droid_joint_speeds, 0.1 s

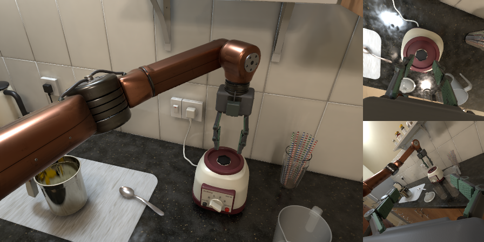R joints 14 41 -7 113 -67 55 -35, 475 -96 340, 26 96 -7, 89 -27 -36, 138. L joints 68 58 -43 42 -108 99 -139, 672 495 220, 0 0 -100, 73 -68 0, 57. Torso joints 538. Camera 280 39 672, 38 75 -53, 89 -45 1

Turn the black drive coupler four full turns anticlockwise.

[0.00, 0.00, -0.01, 0.01, -0.01, -0.01, 0.01, 0.00, -0.09, 0.00, 0.00, 0.00, 0.01, -0.08, -0.03, 0.59, 0.000]
